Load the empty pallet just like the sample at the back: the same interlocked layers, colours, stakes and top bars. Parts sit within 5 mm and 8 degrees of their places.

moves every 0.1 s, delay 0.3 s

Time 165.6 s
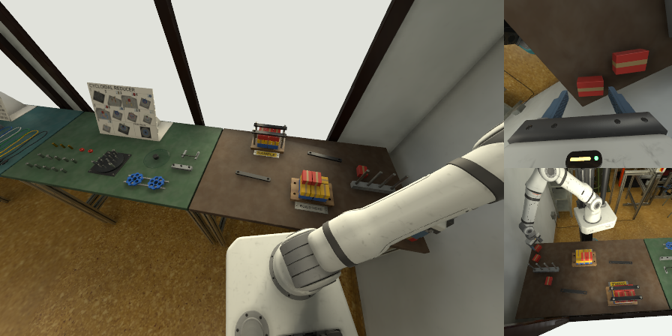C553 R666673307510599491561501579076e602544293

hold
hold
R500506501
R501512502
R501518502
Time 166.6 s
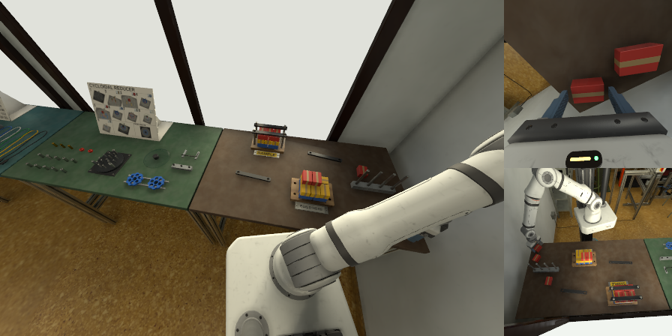C553 R668682307512599491562500579074e607549294

hold
R500500500500500500483
hold
hold
hold
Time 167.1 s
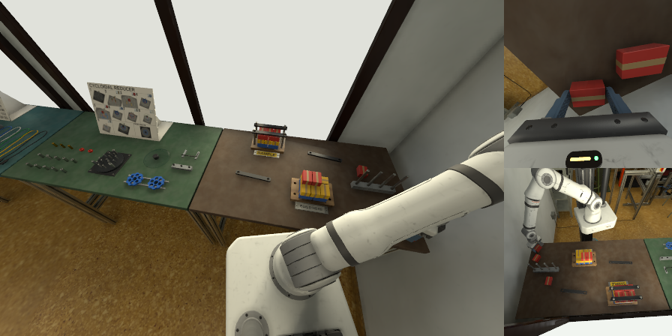C553 R668684307512599491562500579064e608551295

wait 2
R497491502
R490482506500499500500
R475474516500496500500
R459472526500493501500
R450472533500491501500
R446474534500491501500
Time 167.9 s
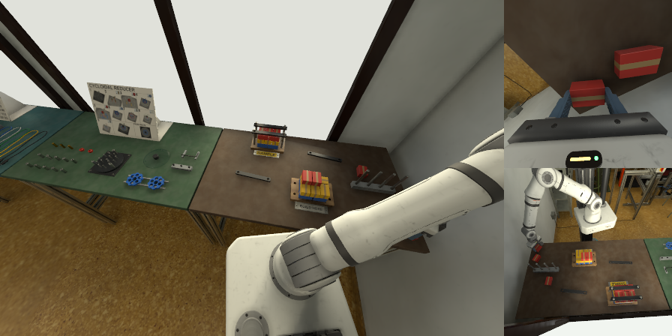C553 R666681308512599491561499579059e606548295

R445477534500491501500
R445479535500490501500
R445480536500490501500
R444481536500491501500
R443482535500491501500
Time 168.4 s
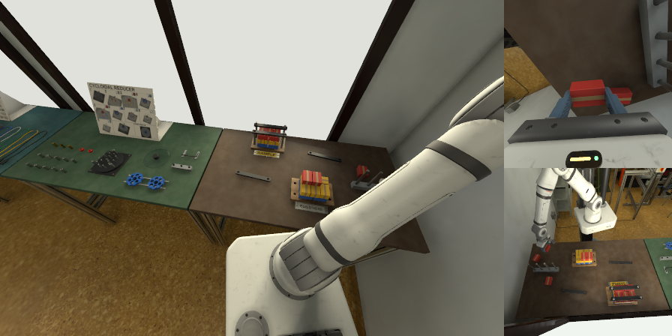C553 R642667323513599493549500587059e586534300

R443482536500490500500
R444483536500490500500
R444485536500491501500
R446489534500491501500
R451492531500491501500
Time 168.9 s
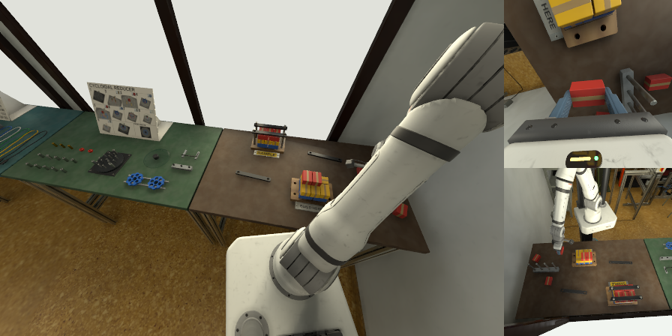C553 R613658341514599495533500594059e566526303

R464496524501494501500
R477500515501496501500
R489502508
R495503503
hold
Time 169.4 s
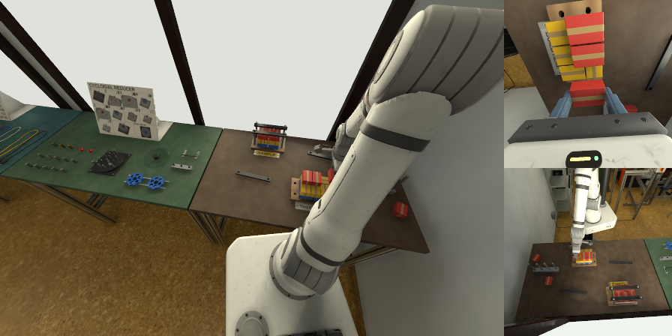C553 R588652356515599496519501598059e553523305

hold
hold
R501505500
R502512499
R501518499
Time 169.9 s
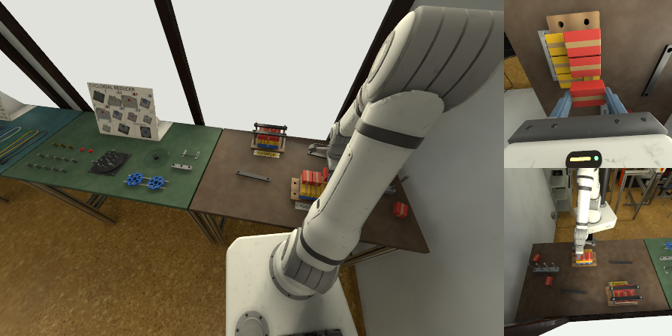C553 R585653358514599497517500598059e552523307

R499520499
R498518500
R498515500
R499510500
R500506499500500500514
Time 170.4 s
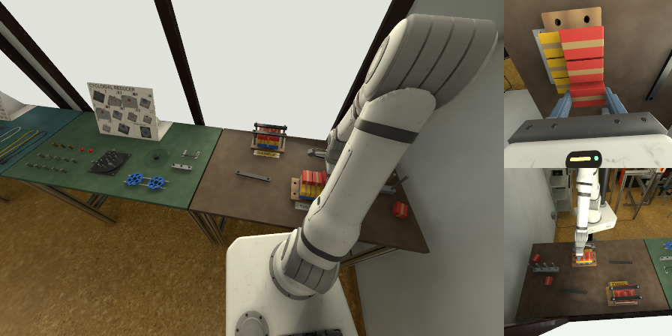C553 R585661358514599497517500598059e554526311

R500502500500500500507
hold
hold
hold
hold
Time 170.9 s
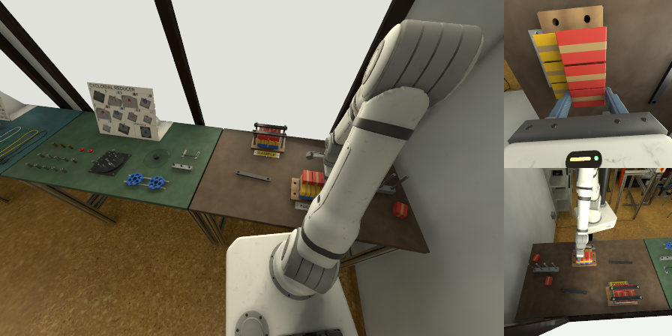C553 R585664358515599497517500598066e556528315

hold
R500490500
R503480499500500500509
R519474494501502500500
R537477488501505501500
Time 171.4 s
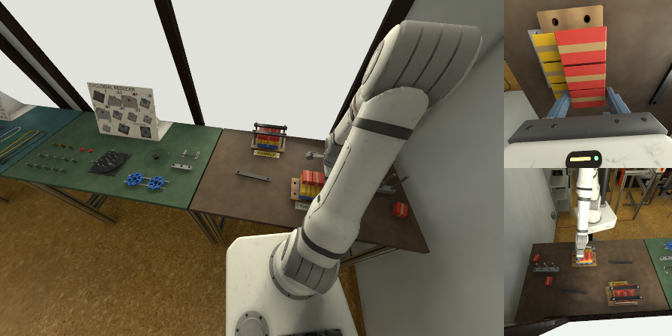C553 R585664358514599497517500598066e556528315

R552486484501507503500
R559496482501508503500
R561503480501509503500
R562506480501509502500
R562508479501508502500
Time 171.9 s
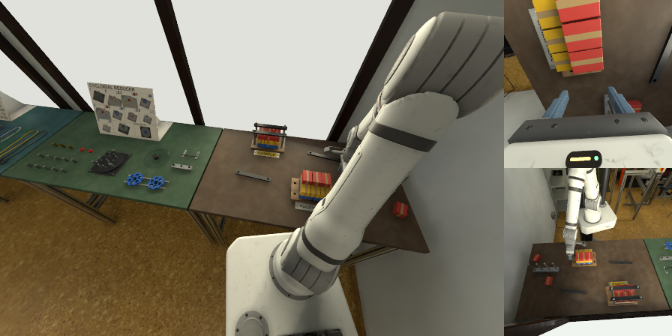C553 R601654353511599498525499597075e558525306

R562510480501508502500
R562512480501509502500
R561514480500509502500
R560516480500508502500
R559519481501508503500
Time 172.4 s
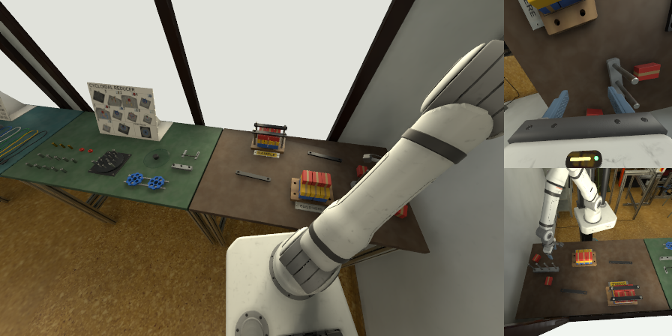C553 R632658343506600499539499592075e577531305

R556523482501508502500
R550525484500507502500
R535523489500505501500
R520519494
R507513498
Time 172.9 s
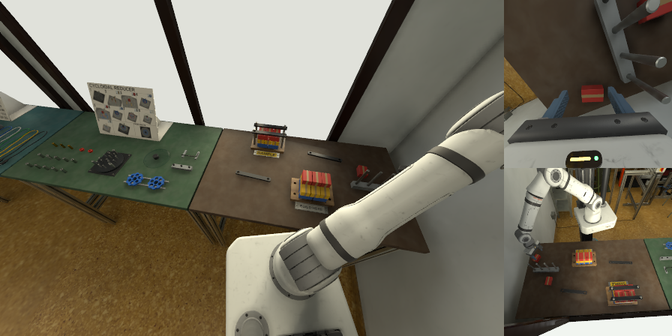C553 R662667334500600500552500585075e598545304

R502507499
hold
R500500500
hold
hold
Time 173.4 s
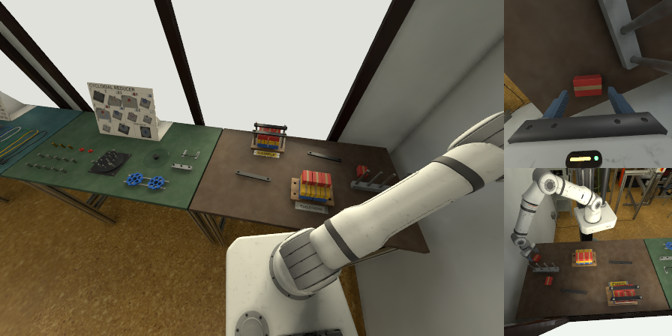C553 R670675331499600500555500584075e607554303

R499505501
R498510501
R498517501
R499519500500500500493
R500516500
R500509500
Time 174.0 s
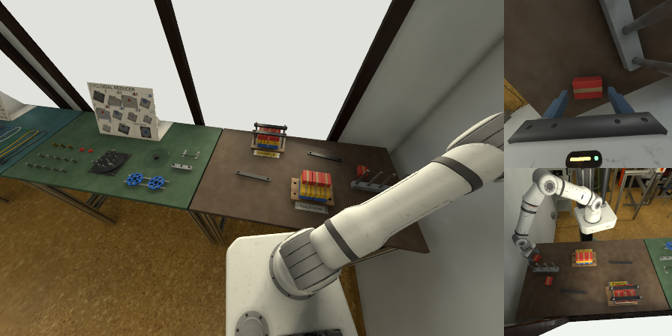C553 R670677332500600500555500584075e608555304

R500504500
hold
hold
R500500500500500500483
hold
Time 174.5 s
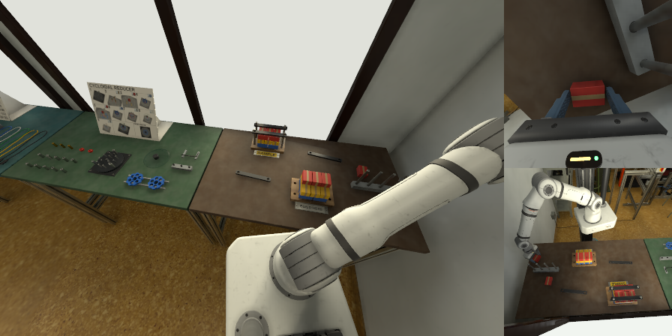C553 R670683332500600500555500584068e610558305

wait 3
R500500500500500500490
hold
hold
R496490501500497500500
R488479502500493500500
R470470505500482500500
R453467508500471500500
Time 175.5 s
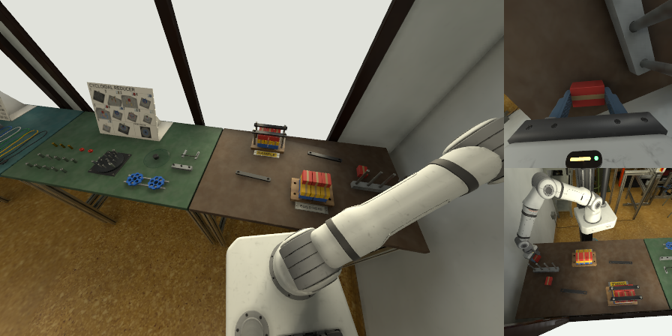C553 R670683332500600500555500584059e610558305

R443468510499464500500
R440470509499462501500
R440474509499462501500
R440476509500462501500
R440477510500462501500
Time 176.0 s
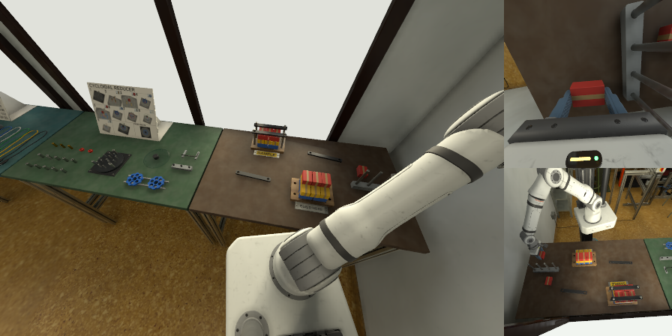C553 R653670335501600500521500598059e597543304

R440478510500462501500
R440480510499462501500
R439482510499462501500
R439484509500462501500
R440487509500462501500
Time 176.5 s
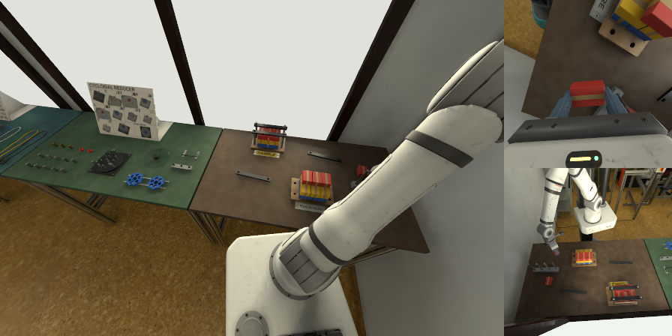C553 R622657339500600500455500589059e574528302

R443492509500464501500
R447497509500467501500
R461504507500475501500
R476508504500485501500
R490509502500493501500
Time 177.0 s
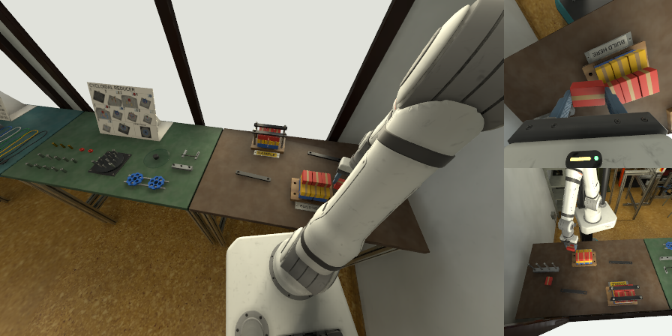C553 R591650344500600499409501542059e555521297

R497506501
hold
hold
hold
hold
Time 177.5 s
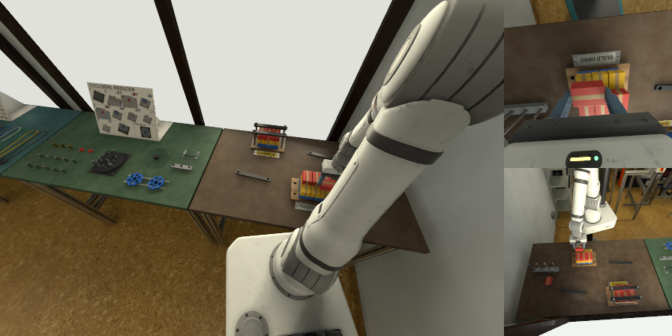C553 R580653345500600499402500518059e551520298

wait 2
R500503500
R500508500
R500515500
R500519500
R500518501
R500514501
R500509501
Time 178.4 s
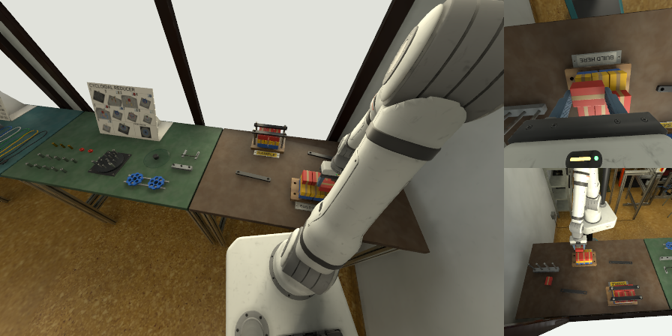C553 R580657346500600499402500518059e553521301

R500505500500500500514
R500502500500500500508
hold
hold
hold
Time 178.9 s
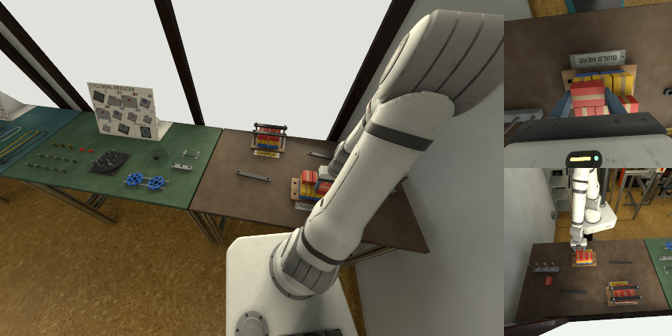C553 R580663346500600499402500518061e556524306

hold
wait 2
R501488500
R504475503500497500509
R520466512500488500500
R538465522499477500500
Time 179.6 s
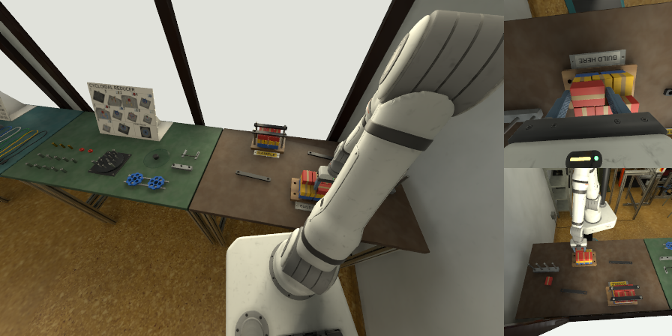C553 R580663346500600499402500518067e557524307

R553472531499468500500
R558480534500464500500
R560488535500463500500
R562492536500462500500
R562496536500462500500
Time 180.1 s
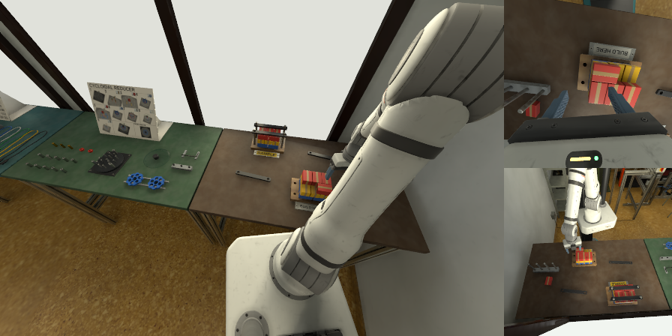C553 R593649354499600499401499489076e557523302

R562498536500462499500
R561502535501462499500
R560507535501463499500
R552520530500468499500
R540535523500475499500
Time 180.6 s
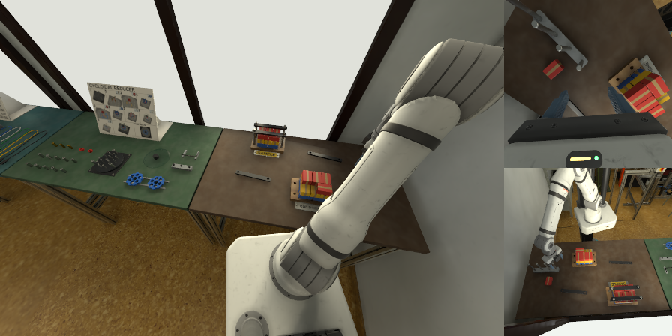C553 R624644372499600499429498430076e574534315

R522552513501485500500
R508560505
R500553500
R499538500
R499521500
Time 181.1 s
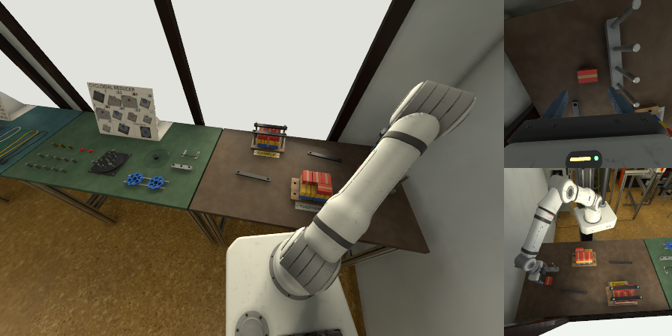C553 R647657386499600499472499404076e591555328

R499510500
R500503500
hold
hold
hold
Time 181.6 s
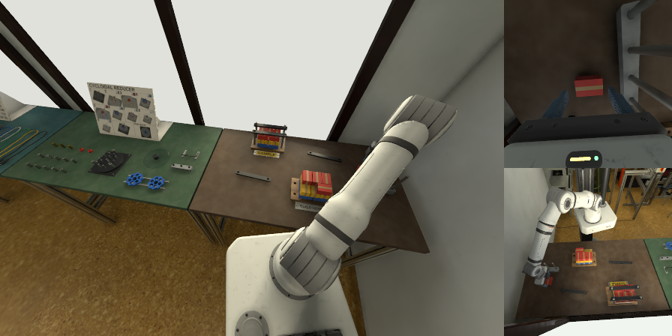C553 R647675386499600500472499404076e595563332

R500505498
R500511497
R500517498
R500518500500500500492
R500515500
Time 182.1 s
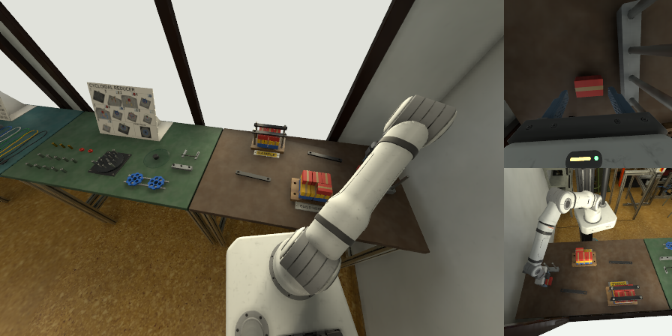C553 R648675386499600500472500404076e595563332

R500510500
hold
R500501500
R500500500500500499483
hold
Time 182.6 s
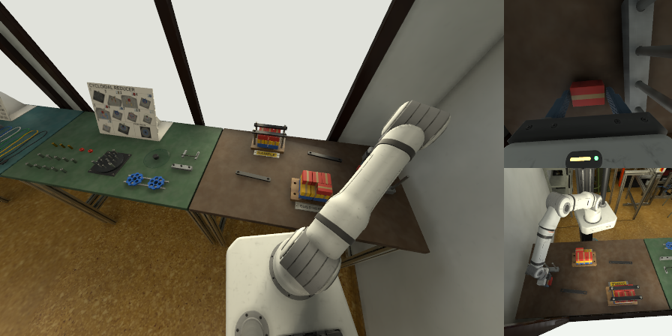C553 R648683385499600500472499404068e597567334

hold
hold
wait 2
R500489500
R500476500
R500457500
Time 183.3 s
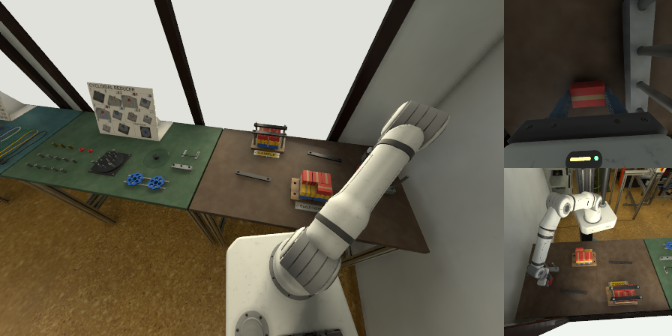C553 R648684385500600500472500404059e597567334

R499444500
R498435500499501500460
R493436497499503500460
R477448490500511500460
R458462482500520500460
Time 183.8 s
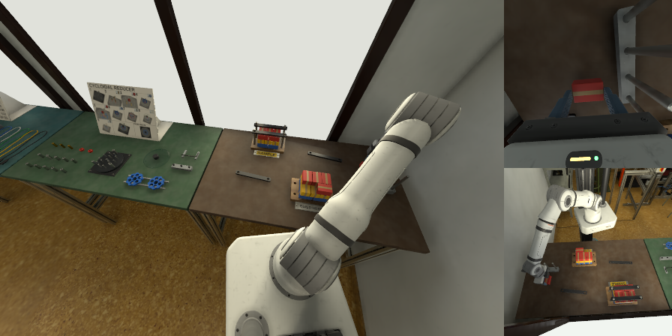C553 R648668386500600500472500404061e593559330

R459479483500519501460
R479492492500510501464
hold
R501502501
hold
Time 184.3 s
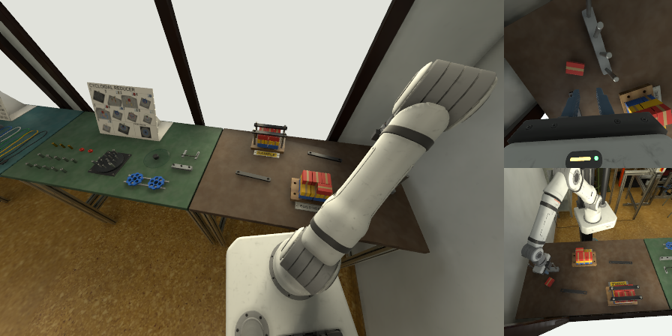C553 R635644380501600500452500412027e580540321

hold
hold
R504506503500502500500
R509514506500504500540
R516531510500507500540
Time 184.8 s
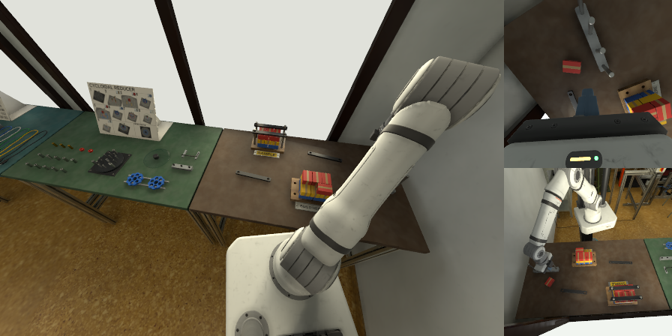C553 R633644380500600500450499413000e580540320

R520546512500510500540
R521554513500510500540
R520552512501509500540
R514540508501507500540
R508526505500504500540
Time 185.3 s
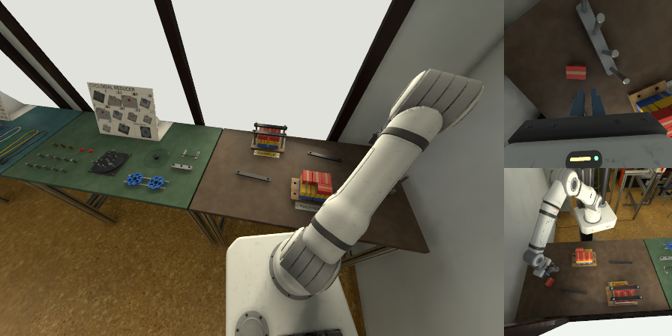C553 R639656383499600499442499418016e586548326

R504512503500502499533
R501506501
R500502500
hold
R500500500
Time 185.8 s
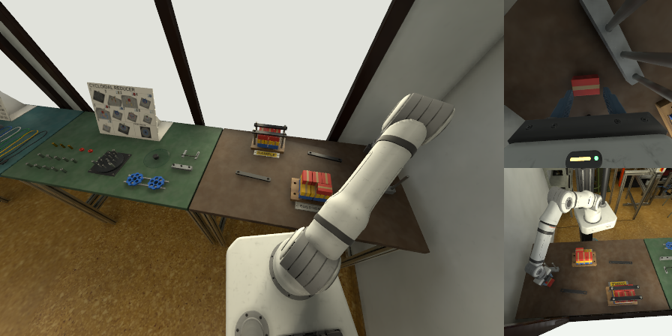C553 R645674387499600499434499425061e594562333

hold
R500500500
R501505500
R502511501500499500500
R502517501
R501519500500500500492
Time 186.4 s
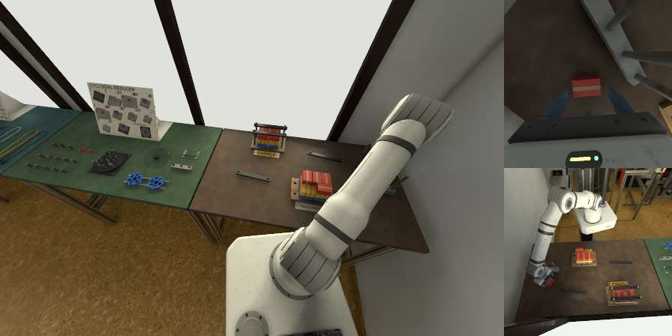C553 R645675387500600499434499425076e594562333

R500515500
R500510500
R500504500
hold
hold
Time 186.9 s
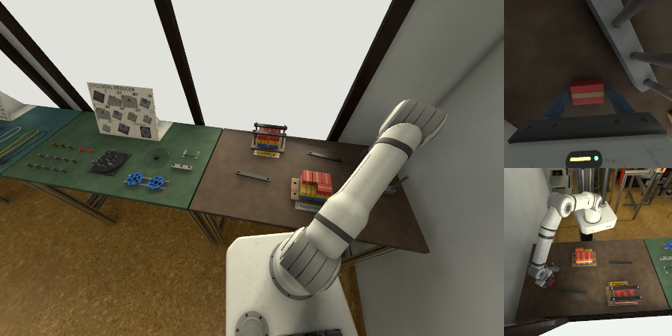C553 R646682388500600499434499425073e596567335

R500500500501500500483
hold
hold
hold
hold
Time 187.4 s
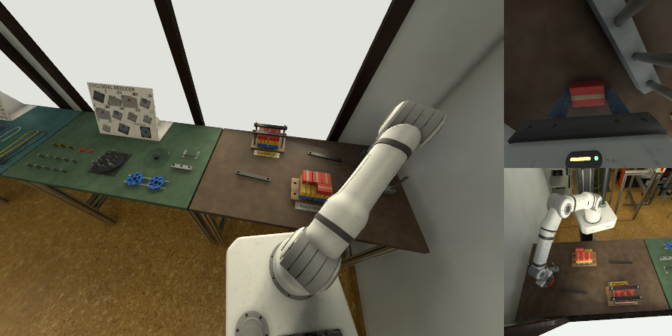C553 R646684388500600500434500425060e596568335

hold
R500489500500500500490
R499477500
R493459497500502500500
R485448493500505500500
R474444488500509500500
R463449483500513501500
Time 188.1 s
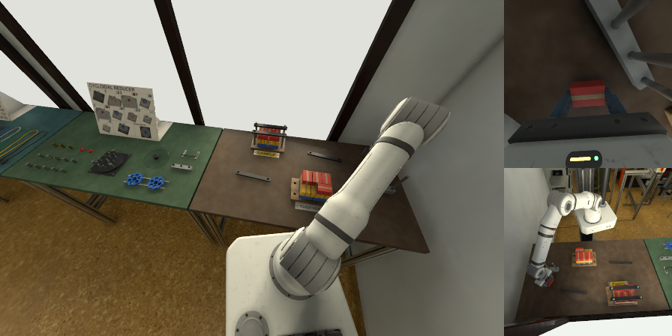C553 R646678388500600500434500425059e595565334

R454459479500516501500
R448467477499518501500
R444476475499519501500
R442482474499520501500
R440488473500521501500
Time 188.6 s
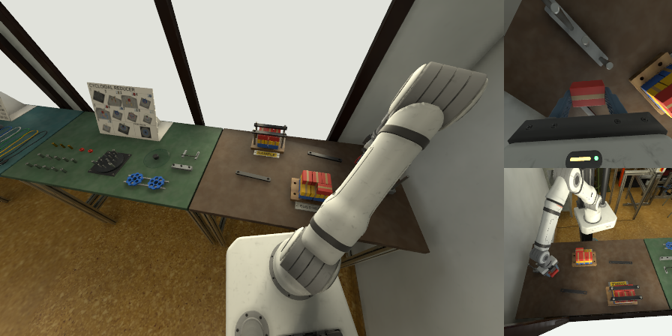C553 R629653380500600501420500440059e581543323

R439492472500521501500
R438497472500521501500
R438500473499521501500
R439504473499521501500
R440507473500521501500
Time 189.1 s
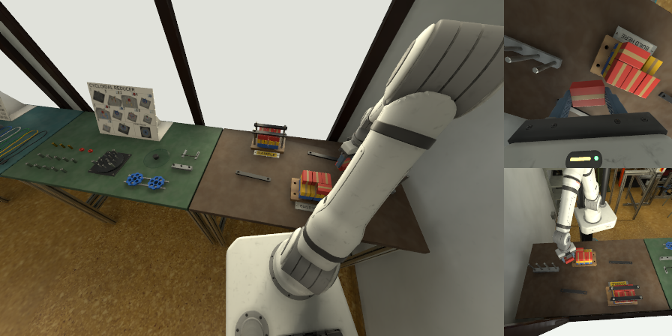C553 R599646366500600500404500472059e562527309

R444511474500519501500
R450512477500517501500
R464512485499512501500
R478510491500507501500
R490508496500504501500
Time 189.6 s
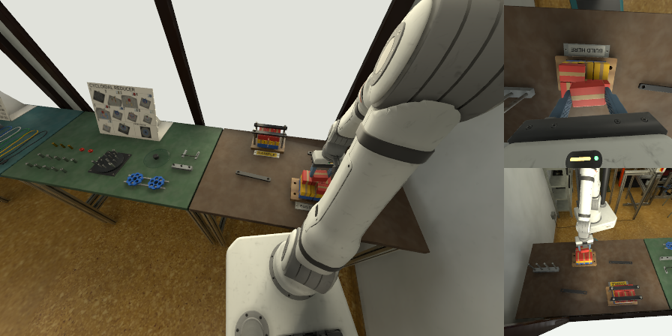C553 R569649352500600500400500508059e547520298

R497504498500502500500
R499502499
hold
hold
hold
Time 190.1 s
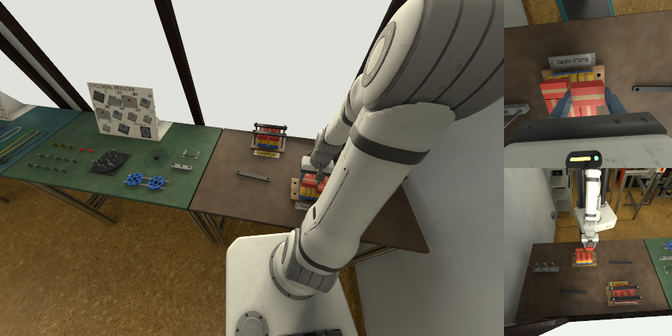C553 R561653349500600500402500518059e544519297

R500505500
R500512500
R500518500
R500520500
R500518501
R500514501
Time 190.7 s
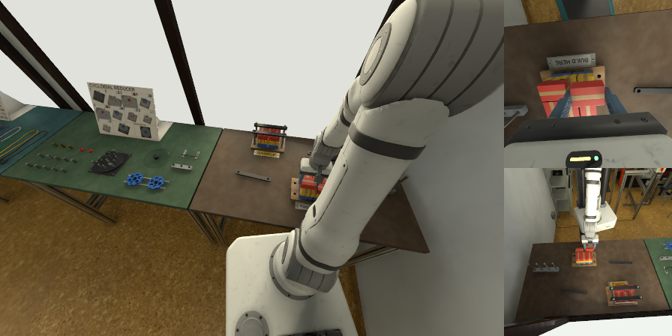C553 R561656349500600499402500518059e545520299

R500509501
R500505500500500500515
R500503500500500500506
hold
hold
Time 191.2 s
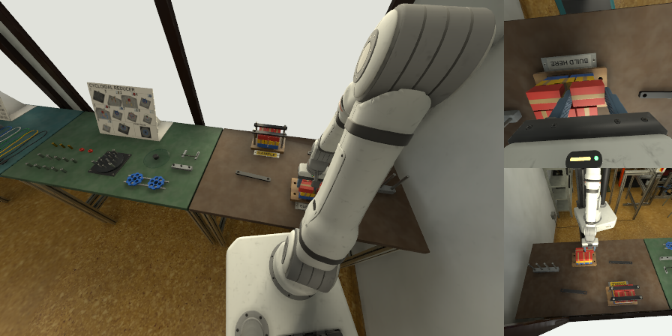C553 R561664349500600499402500518059e547523308

hold
hold
R500499500
hold
hold
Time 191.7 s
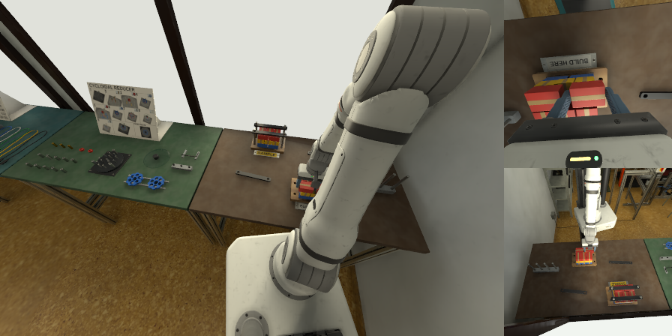C553 R561664349500600499402500518065e548523309

R500496500499500496500
R500493500499500493500
R499492500498500489500
R498494500498500487500
R499496501498500488500
R501498500499500492500
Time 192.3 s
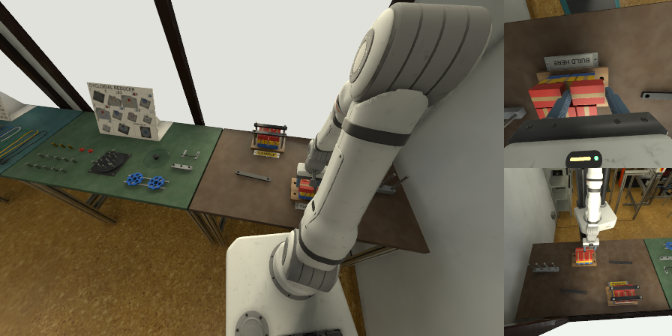C553 R561662349506600498402506518065e546523307

R505499499499500496500
R508499498
R509500499
R509500498
R506500499
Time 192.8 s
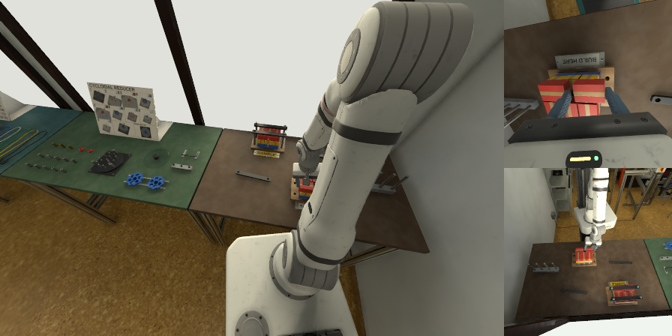C553 R562661349522598496404522517065e541522307

R504500499
hold
hold
hold
R499497500
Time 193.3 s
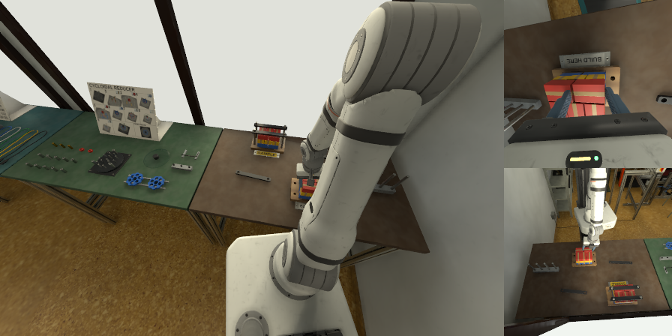C553 R565661348522598496404522517065e543522307

R498493501
R499485501
R505479502500500500463
R524476506501500502500
R545477511501500504500
R559482514501500505500
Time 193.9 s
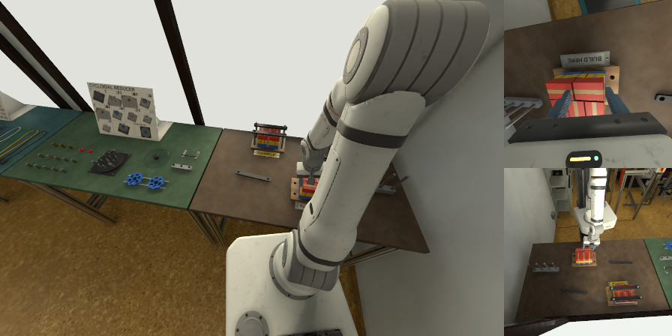C553 R565658349522598495404522517065e542521304

R562488515500500505500
R563492515500500505500
R564495515501500505500
R565497515501500505500
R564499515501500505500
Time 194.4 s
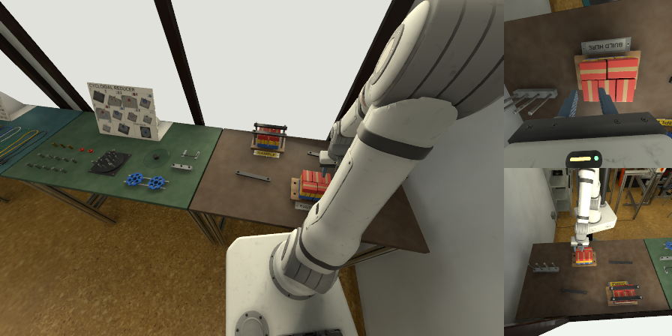C553 R586648354514599497403515517035e550521300

R562502515501500505500
R557505514501500505500
R543507510500500504500
R528508507500500502500
R513506503
